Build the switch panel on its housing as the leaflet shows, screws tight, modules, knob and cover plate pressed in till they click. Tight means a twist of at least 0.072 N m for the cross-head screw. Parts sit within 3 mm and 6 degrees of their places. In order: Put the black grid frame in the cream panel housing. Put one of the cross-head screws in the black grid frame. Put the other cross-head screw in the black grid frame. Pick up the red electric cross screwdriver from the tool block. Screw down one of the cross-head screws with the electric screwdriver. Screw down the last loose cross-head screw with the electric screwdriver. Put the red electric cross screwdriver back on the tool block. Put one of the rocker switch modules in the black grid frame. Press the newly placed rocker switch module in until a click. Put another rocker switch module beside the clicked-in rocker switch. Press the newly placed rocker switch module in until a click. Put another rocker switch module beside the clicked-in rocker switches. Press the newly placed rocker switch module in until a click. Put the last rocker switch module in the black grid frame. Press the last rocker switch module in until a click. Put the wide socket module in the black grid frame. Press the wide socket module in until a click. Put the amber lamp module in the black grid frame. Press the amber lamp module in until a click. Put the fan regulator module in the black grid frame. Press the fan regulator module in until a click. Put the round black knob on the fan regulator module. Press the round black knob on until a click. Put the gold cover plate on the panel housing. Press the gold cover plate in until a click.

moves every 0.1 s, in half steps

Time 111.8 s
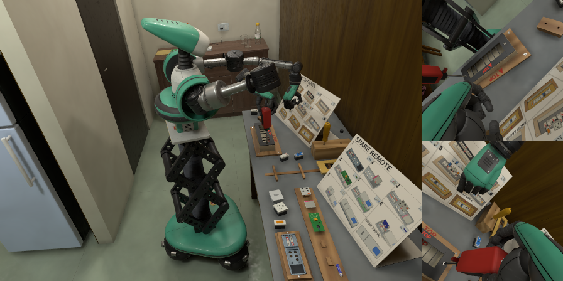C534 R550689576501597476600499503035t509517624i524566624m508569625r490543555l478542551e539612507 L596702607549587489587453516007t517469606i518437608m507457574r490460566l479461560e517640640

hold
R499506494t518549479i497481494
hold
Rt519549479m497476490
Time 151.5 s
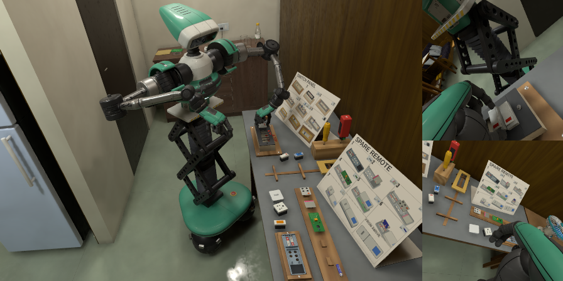C534 R491672509500600500594500467066t516506625i523587626m506587626r490540566l479539560e384635522 L550731616498600496600502499025t517481624i516427625m506455563r490457556l478458551e572646688

Lt500501500i500499500
Lt500501500
Lt500501500i501498500
Lt500502500i500498500
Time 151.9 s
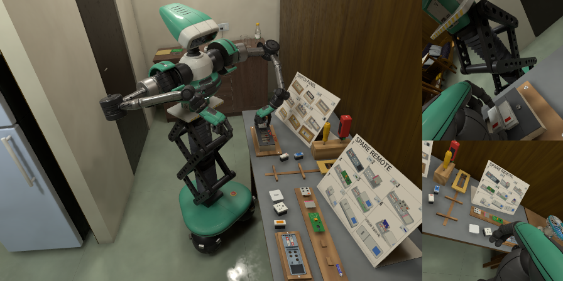C534 R491672509500600500594500467066t516506625i523587626m506587626r490540566l479539560e384635522 L550731616498600496600502499029t517484625i516425625m506455563r490457556l478458551e572646688

Lt500505500i500496500m500501502r500501501l500501501
Lt499503500i499496500m500501505r500500503
Lm500500506r500501504l501502505
Lt499499500m500500506l501501504
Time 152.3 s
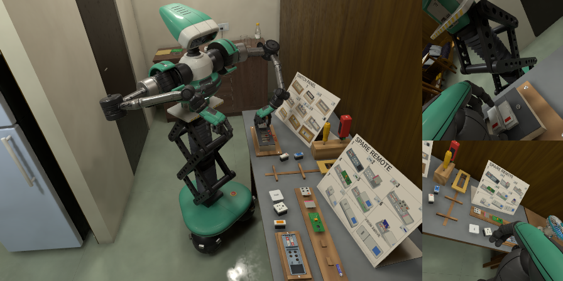C534 R491672509500600500594500467066t516506625i523587626m506587626r490540566l479539560e384635522 L550731616498600496600502499034t516487625i515420625m506455568r490458560l478460554e572646688

L500498500501500498500t499499500m500500505r500503504
L500484500504498486500m500501504r500502504l500500502
L498472499508496476500t500497500i500503500m500501503r500501505l501501504
L499476497504496482500t500491500i500508500
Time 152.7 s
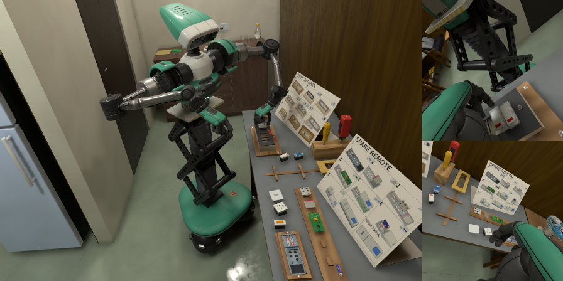C534 R491672509500600500594500467066t516506625i523587626m506587626r490540566l479539560e384635522 L551728616508600499600492501030t515484625i515422625m506457574r490460565l479461558e572645689

Lt500488500i500512500
L500498500501500498500t500489500i500512500
Lt500497499i500504499
Lt500488497i501512497m500500498r500499498l500499499
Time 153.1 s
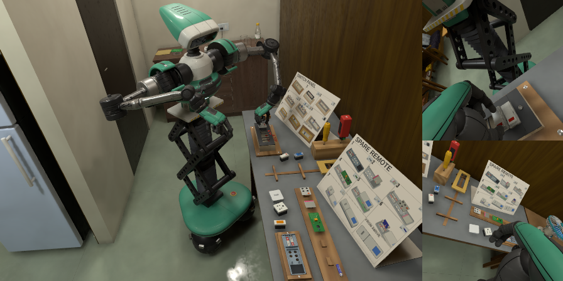C534 R491672509500600500594500467066t516506625i523587626m506587626r490540566l479539560e384635522 L551727616510600500600490501013t516473624i516434625m506457574r490460566l479461559e572644689

L500500500t500497500i500502500m500500501r500499500l500500501
L500502500t500495499i500506499m500499500r500500499l500499500
Lt499504501i499497501m500500501r500501501l500500501
L500506500t500496499i500504499
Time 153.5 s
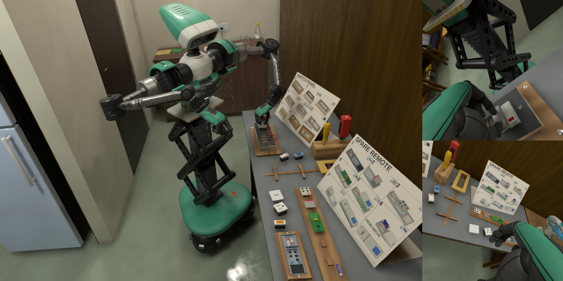C534 R491672509500600500594500467066t516506625i523587626m506587626r490540566l479539560e384635522 L551728616510600500600490501007t515469624i516438624m506457574r490460566l479461559e572644689

L500508500t501487496i502512496m500500497r500500498l500500498
L500514500t500502501i500497501m500500501r500499500l501500500
L499520502i499492503m500500501r500500501l500500501
L499524502t499506502i498489503l500500501
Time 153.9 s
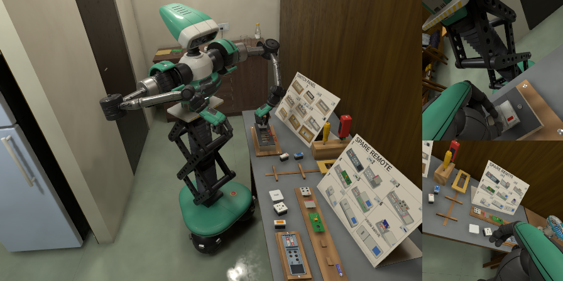C534 R491672509500600500594500467066t516506625i523587626m506587626r490540566l479539560e384635522 L551729616510600500600490501003t516469624i517445623m506457574r490460566l479461560e572645689

L501528503t499505502i498487504
Li497486503
Lt499505501i497484504
Li497482504
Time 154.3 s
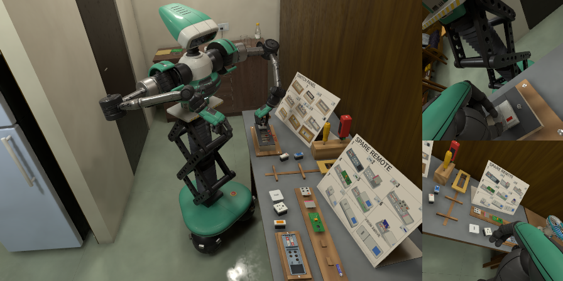C534 R490672509500600500594500467066t516506625i523587626m506587626r490540566l479539560e384635522 L550730616510599500599490501003t516469624i517445623m506457574r490460566l478461560e572645688

Li497480504
Lt498507501i496476504
L502508501t498514500i496468503
L501496503t499523500i497459501e500494500
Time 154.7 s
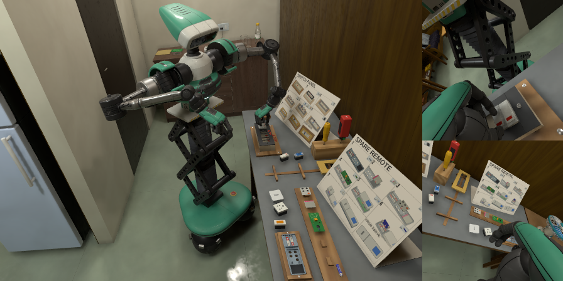C534 R491672509500600500594500467066t516506625i523587626m506587626r490540566l479539560e384635522 L551729616510600500600490501018t514478625i515433625m506457574r490460566l478461560e572645688

L499482502t500521499i498452498e500488504
L500470500t501509500i501480498
L498460499i501508501
L500458496t501498500i501518502
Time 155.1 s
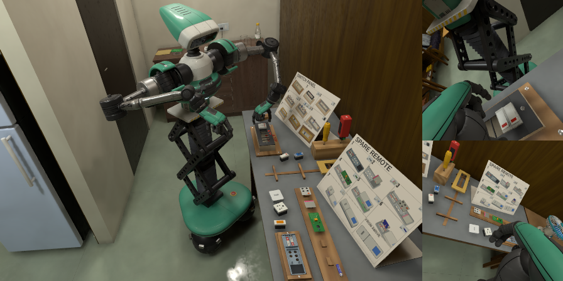C534 R491672509500600500594500467066t516506625i523587626m506587626r490540566l479539560e384635522 L551723616510600500600490501044t515491624i515407625m506457574r490460566l478461560e571643690

L508474476499496502500t500498500
L516494451501490503500i500506500
L525508426500486504500
L531512409500482504500
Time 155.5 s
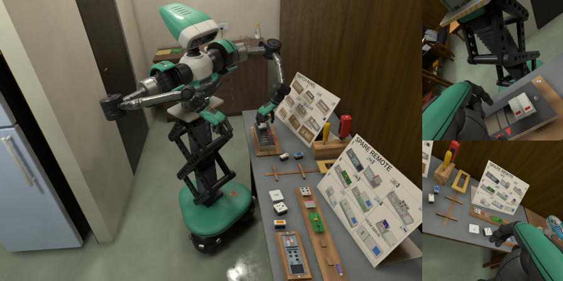C534 R491672509500600500594500467066t516506625i523587626m506587626r490540566l479539560e384635522 L554722605507600500599493508038t515490624i515416625m506457574r490460566l478461560e574643683

L532514400500480504500e519510416
L534512396498480503500e514512412
L535512395497480505500e508512411
L534514396497480505500
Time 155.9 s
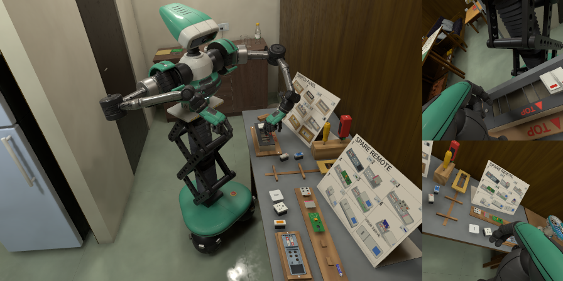C534 R491672509500600500594500467066t516506625i523587626m506587626r490540566l479539560e384635522 L561725583503600501597497522038t515490624i515417625m506457574r490460566l478461560e577646665

L535512395498480503500
L534514396498480503500
L533512401498480503500
L529514412498482503500e481518417
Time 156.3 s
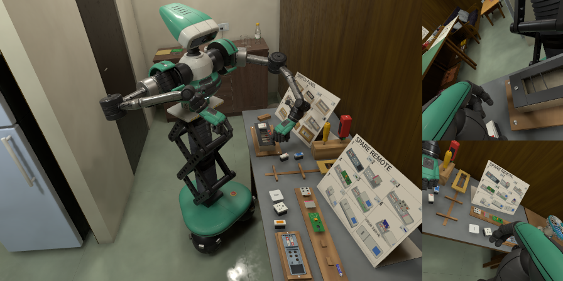C534 R491672509500600500594500467066t516506625i523587626m506587626r490540566l479539560e384635522 L567727563499600501593501536038t515490624i515417625m506457574r490460566l478461560e575651647

L521520435497486501500
L514528462498492499500
L507522485498496499500
hold
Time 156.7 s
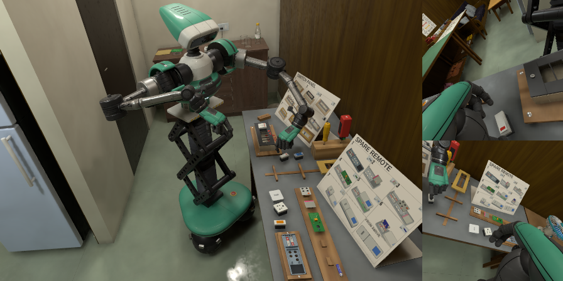C534 R491672509500600500594500467066t516506625i523587626m506587626r490540566l479539560e384635522 L569732555498600500591502541038t515490624i515417625m506457574r490460566l478461560e572655637

hold
hold
L500518496
L501534491
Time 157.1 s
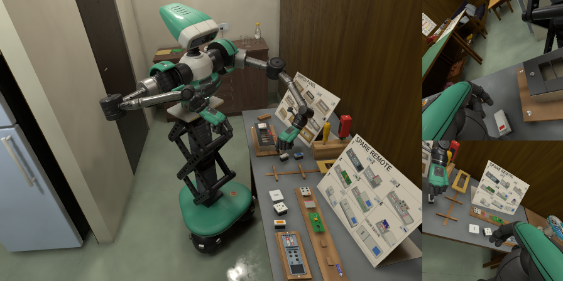C534 R491672509500600500594500467066t516506625i523587626m506587626r490540566l479539560e384635522 L569734555498600500591502541038t515490624i515417625m506457574r490460566l478461560e571655636

L500544493
L500540496
L500526500
L500508500498500499500
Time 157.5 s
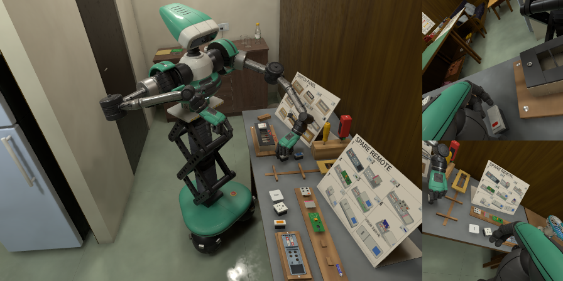C534 R491672509500600500594500467066t516506625i523587626m506587626r490540566l479539560e384635522 L569741554498600500591502541038t515490624i515417625m506457574r490460566l478461560e569660633

hold
L500500500t500498500i500504500
Lt500496500i500506500
hold
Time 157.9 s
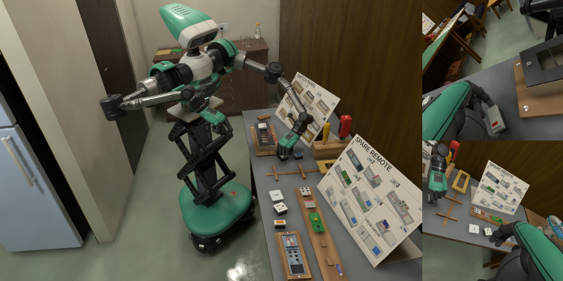C534 R491672509500600500594500467066t516506625i523587626m506587626r490540566l479539560e384635522 L569741554499600499591502541033t515487624i515421625m506457574r490460566l478461560e569660633

Lt500496500i500505500
Lt500497500i500505500
Lt500496500
Lt500496500i500504500
Lt501500500i501500500
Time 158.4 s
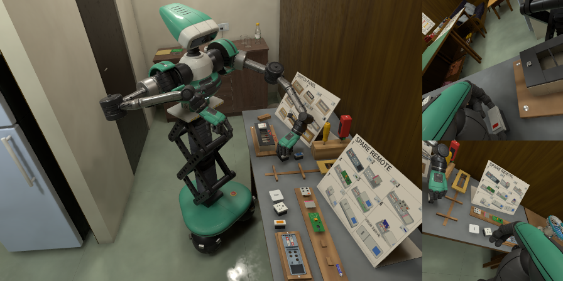C534 R491672509500600500594500467066t516506625i523587626m506587626r490540566l479539560e384635522 L569741554499600499591502541027t515483624i515426625m506457574r490460566l478461560e569660633

Lt501490499i501510499m500500499r500500499l500500499
Lt502479496i503521495m500500497r500500497l501500497
Lt502472493i503527492
Lm500500497r500500497l501499497
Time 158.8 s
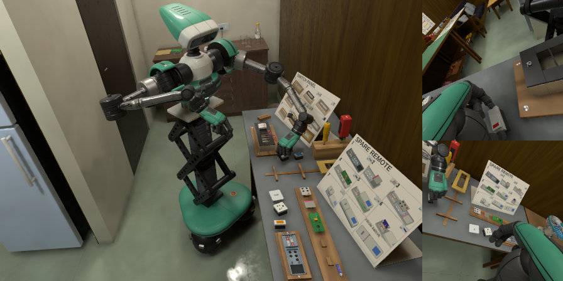C534 R491672509500600500594500467066t516506625i523587626m506587626r490540566l479539560e384635522 L569741554499600499591502541025t515482624i515428625m506457571r490460564l479461557e569660633

Lt502471492i503528491m500500497r500500497
Li504528491m500500497r500500497l500500498
Lm500500497r500500497l500500498
L500498500
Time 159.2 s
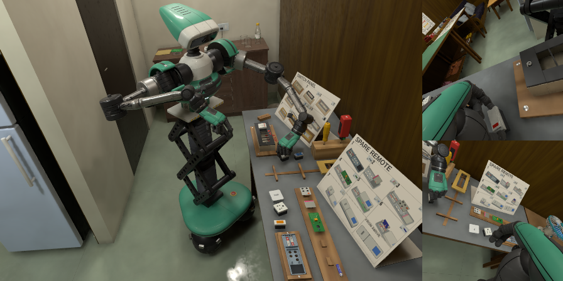C534 R491672509500600500594500467066t516506625i523587626m506587626r490540566l479539560e384635522 L569741554499600499591502541024t515481624i514428625m506457568r490460560l479460554e569660633

L500494500m500500497r500499497l500499498
L500488500
L500480500
L500470500m500499498r499499499l500499498
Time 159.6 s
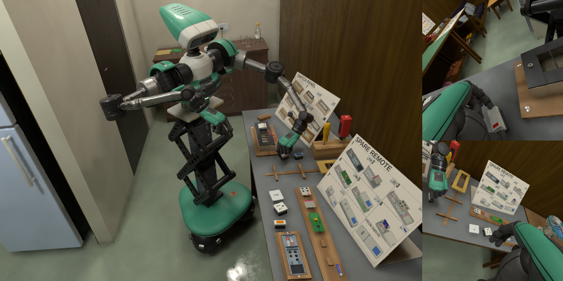C534 R491672509500600500594500467066t516506625i523587626m506587626r490540566l479539560e384635522 L569739554499600499591502541024t515481624i514428625m506457565r491459557l479459552e569659634

L499454502e513470513
L497442505500502500500
L490442531500506500500t501471492m500499499r500499499
L478452559502514501500
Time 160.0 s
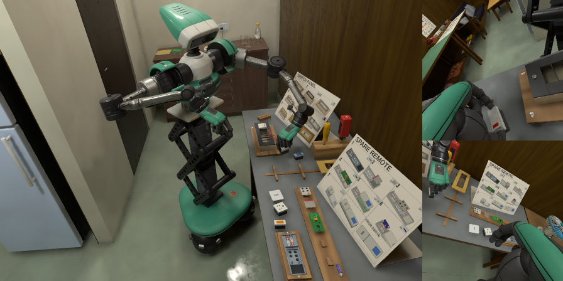C534 R491672509500600500594500467066t516506625i523587626m506587626r490540566l479539560e384635522 L568728556499600499592501539025t515481624i514428625m506455563r490458557l478458551e573653639

L469466584502520501500
L463478597501522503500e519476583
L463486602501524503500e513478586
L463488602501524503500e507482580
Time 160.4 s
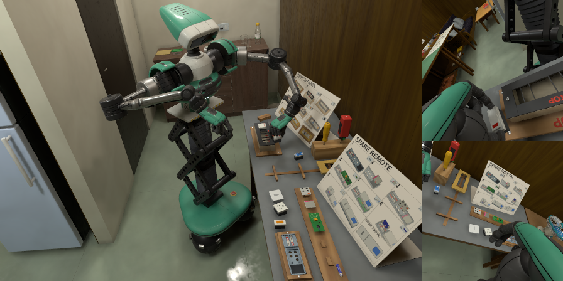C534 R491672509500600500594500467066t516506625i523587626m506587626r490540566l479539560e384635522 L562723575499600499597501525025t514481624i514428625m506455563r490458556l478458551e577648656

L463488602502524501500
L463490602502524501500
L465490598502524501500
L469492589501522503500
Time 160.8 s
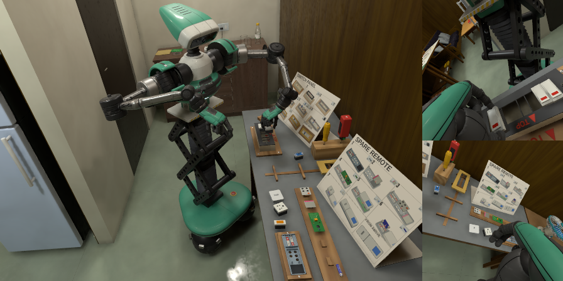C534 R491672509500600500594500467066t516506625i523587626m506587626r490540566l479539560e384635522 L555721595499600499600501509025t514481624i514428625m506455563r490458556l478458551e576645672

L476506565502516501500
L485520540502510501500
L492518516
L499508506
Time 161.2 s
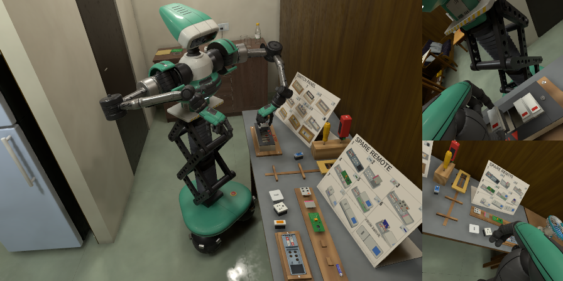C534 R491672509500600500594500467066t516506625i523587626m506587626r490540566l479539560e384635522 L551723605499600499600501501025t514481624i514428625m506455563r490458556l478458551e575646679

hold
hold
L494502501503500499500
L492504502504500500500e503494492
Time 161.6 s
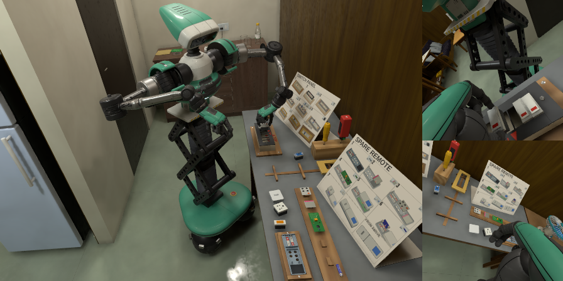C534 R491672509500600500594500467066t516506625i523587626m506587626r490540566l479539560e384635522 L551723605499600500600501501025t514481624i514428625m506455563r490458556l478458551e575646679

L494504501
L498504499
L500510500
L500516500
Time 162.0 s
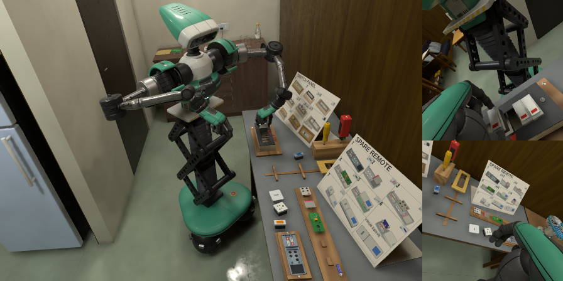C534 R491672509500600500594500467066t516506625i523587626m506587626r490540566l479539560e384635522 L550725605498600502600502501025t514481624i514428625m506455563r490458556l478458551e575645678

L500518500
L499518502
L499518502
L500518500
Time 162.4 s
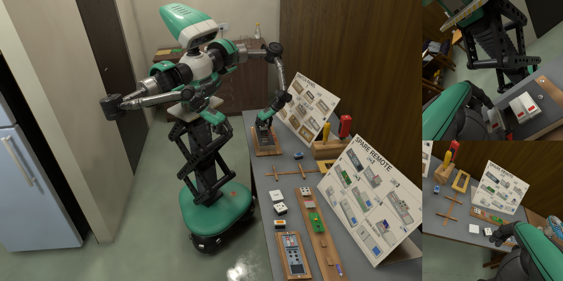C534 R491672509500600500594500467066t516506625i523587626m506587626r490540566l479539560e384635522 L550729605498600502600502501025t514481624i514428625m506455563r490458556l478458551e575647677

L500514500
L500512500
hold
L502506501
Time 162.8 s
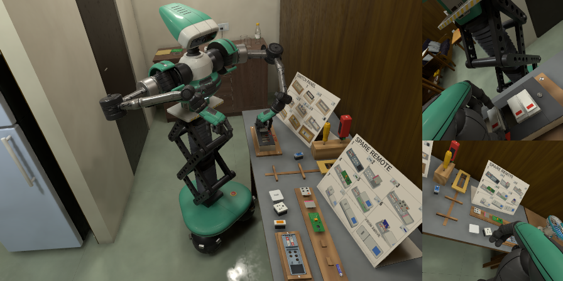C534 R491672509500600500594500467066t516506625i523587626m506587626r490540566l479539560e384635522 L550731605498600501600502501025t514481624i514428625m506455563r490458556l478458551e575648676

hold
hold
L500504500
L500506500t501478495i504522494r500499500
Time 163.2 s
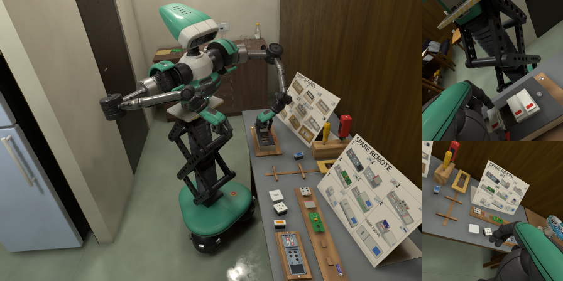C534 R491672509500600500594500467066t516506625i523587626m506587626r490540566l479539560e384635522 L550731605498600501600502501025t514481624i514428625m506455563r490458556l478458551e575648676

Lt500493499i501508499
Lt500501500i500499500r500501500
L499504502t500501500i499499500r500501500
Lt500501500i500498500
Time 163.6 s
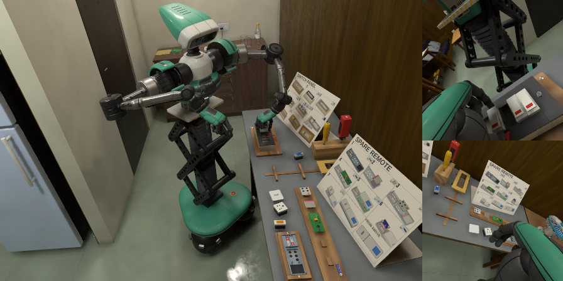C534 R491672509500600500594500467066t516506625i523587626m506587626r490540566l479539560e384635522 L550732605498600501600502501028t514483624i514425625m506455563r490458556l478458551e575648676

Lt500502500i500498500
L500500500t500505500i500495500m500501502r500500501l500501501
Lt501503500i501496500m500501505r500502503
Lt501501500i501498500m500500506r500501506l500501504
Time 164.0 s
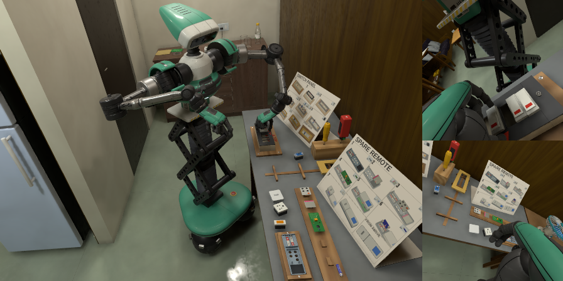C534 R491672509500600500594500467066t516506625i523587626m506587626r490540566l479539560e384635522 L550732605498600501600502501034t514487624i514421625m506456565r490459557l478459551e575648676

Lt501499500m500500506r500501504
L500496500499500497500m500500506r500500503l501501506
L500482500498500487500m500501505r500500502
L498468499498500477500t500497500i500503500r500500504l501501504
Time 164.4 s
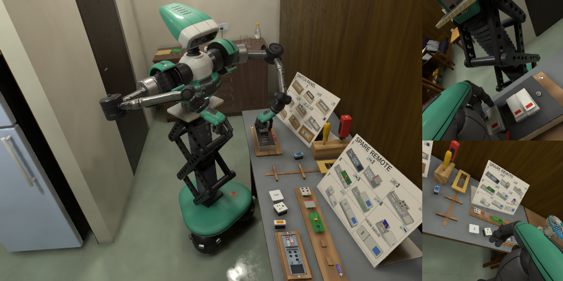C534 R491672509500600500594500467066t516506625i523587626m506587626r490540566l479539560e384635522 L550731605502600501600498501033t515486624i515421625m506456573r490460563l479460558e575647677

L498472499497500482500t500491500i500508500
Lt500488500i500512500
L500498500501500498500t500489500i500511500
Lt500498500i500503500
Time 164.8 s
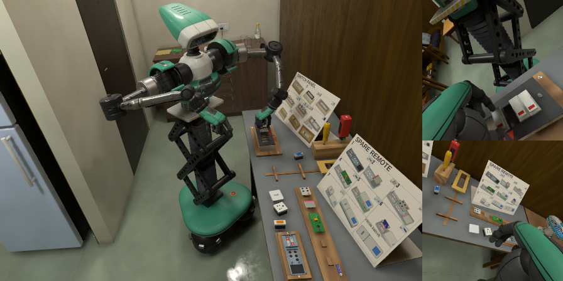C534 R491672509500600500594500467066t516506625i523587626m506587626r490540566l479539560e384635522 L550727605510599500599490501016t515475624i515432625m506457574r490460566l479461560e575645678

L500500500t501489497i502511497m500500498r500500499l500500498
L500502500t500497500i500503500m500500501r500500501l500499500
Lt500495499i500505499m499500500r500499500l500500499
L500502500t501487496i502513496m500500498r500499498l500500498
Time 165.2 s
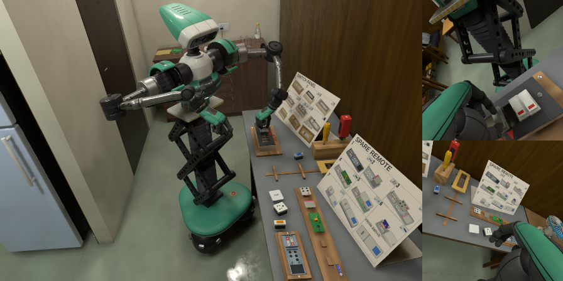C534 R491672509500600500594500467066t516506625i523587626m506587626r490540566l479539560e384635522 L551727605510599500599490501007t515469624i516438625m506457574r490460566l479461559e575646678

L500504500t500500501i500500501m500500501r499500500l500500501
L500508500t501494499i501505499m500500499r500500499l501500500
L499512502t499509503i498490503m500500502r500500502l500500502
L501520503t499509502i498489503r500500501
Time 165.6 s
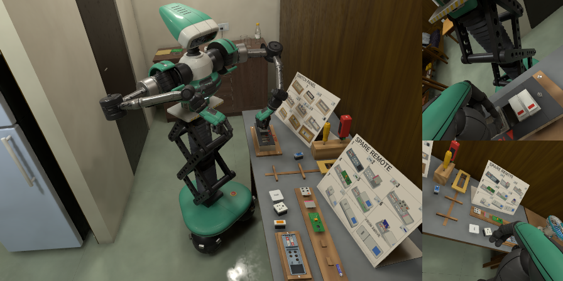C534 R491672509500600500594500467066t516506625i523587626m506587626r490540566l479539560e384635522 L550728605510599500599490501000t516464623i517445623m506457573r490459565l479461559e575646678

L502524501t498510502i497487503
L504528500t498510502i497485503
L503522502t499509502i497485503
L503522502t498510502i497486503
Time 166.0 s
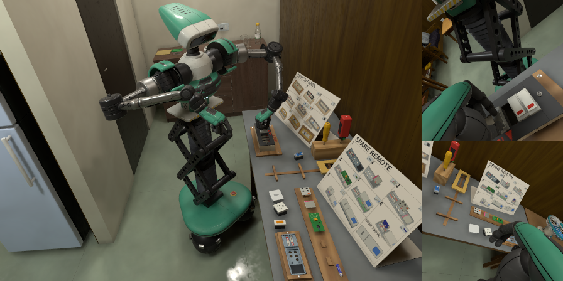C534 R490672509500600500594500467066t516506625i523587626m506587626r490540566l479539560e384635522 L550730605511599500599489501003t516467623i516441624m506457575r490460566l478461560e575646677

Li497485503
Lt498511502i497484503
L503520502t498514502i497480503
L503510502t497522502i497472502e501496498
L503498502t497530500i497463500
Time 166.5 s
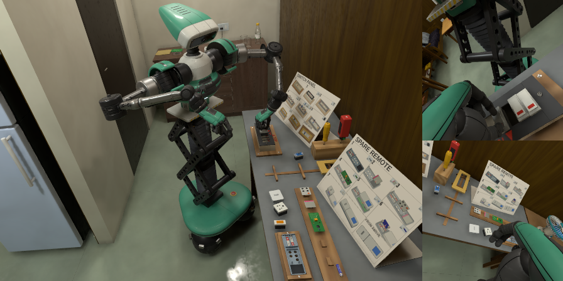C534 R491672509500600500594500467066t516506625i523587626m506587626r490540566l479539560e384635522 L550730605511599500599489501014t515476625i516438624m506457575r490460566l478461560e575646677

L502484501t499521499i498457497
L500470500t501505499i501486498
L498458499t502497500i502508501
L498452499t501495500i501515502
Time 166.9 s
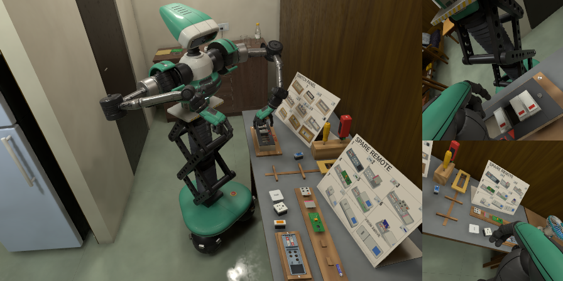C534 R491672509500600500594500467066t516506625i523587626m506587626r490540566l479539560e384635522 L551725605510599500599490501047t514493624i515406624m506457575r490460566l478461560e575644679

L500444500i500511501
L501434498
L501418498
L501400498e497470517
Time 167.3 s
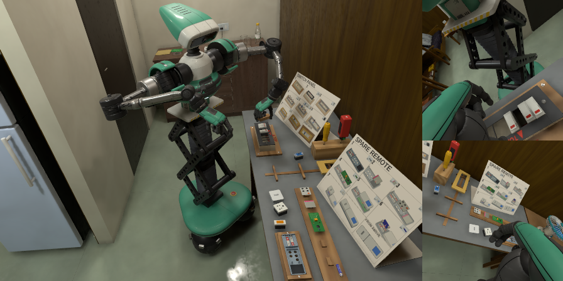C534 R491672509500600500594500467066t516506625i523587626m506587626r490540566l479539560e384635522 L551711605510599500599490501039t515490624i515417625m506457575r490460566l478461560e574641682

L500388500e497466517
L498384499e497466508
L501386498e498470503
L501386498e500470500
